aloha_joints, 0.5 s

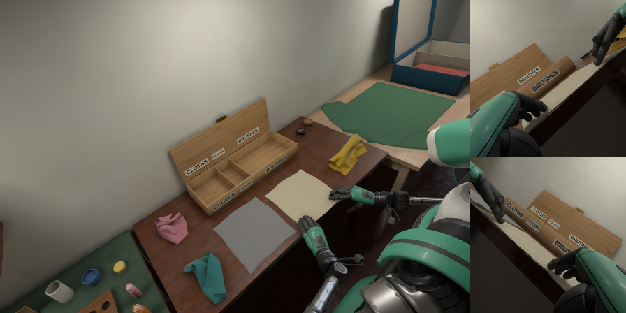R joints -22 37 -19 124 -36 -7 57, 400 -108 776, 57 31 -76, 67 36 65, 96, tips 15 -9 124, 21 103 125, 4 103 125, -13 102 122, -27 100 104. L joints 53 62 -105 123 -62 -50 118, 403 90 774, 57 -31 -76, -67 35 -65, 96, tips 15 12 123, 21 -105 124, 4 -106 125, -12 -106 122, -27 -101 104. Torso joints 236. Base. Camera 98 566 1692, 65 -40 -65, -62 -77 -15
[0.920, 1.085, -1.838, 2.142, -1.086, -0.871, 2.065, 1.00, 0.015, 0.012, 0.123, 0.021, -0.105, 0.124, 0.004, -0.106, 0.125, -0.012, -0.106, 0.122, -0.027, -0.101, 0.104, -0.381, 0.651, -0.338, 2.158, -0.635, -0.122, 0.994, 1.00, 0.015, -0.009, 0.124, 0.021, 0.103, 0.125, 0.004, 0.103, 0.125, -0.013, 0.102, 0.122, -0.027, 0.100, 0.104, 0.236, 0.000, 0.000, 0.000]

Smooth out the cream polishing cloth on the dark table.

[0.883, 1.106, -1.852, 2.179, -1.120, -0.903, 2.054, 0.90, 0.015, 0.011, 0.123, 0.021, -0.099, 0.126, 0.004, -0.103, 0.126, -0.012, -0.105, 0.122, -0.028, -0.104, 0.102, -0.459, 0.623, -0.304, 2.188, -0.662, -0.097, 0.977, 0.98, 0.015, -0.008, 0.125, 0.021, 0.101, 0.126, 0.004, 0.101, 0.125, -0.013, 0.103, 0.122, -0.028, 0.102, 0.104, 0.236, 0.000, 0.000, 0.000]
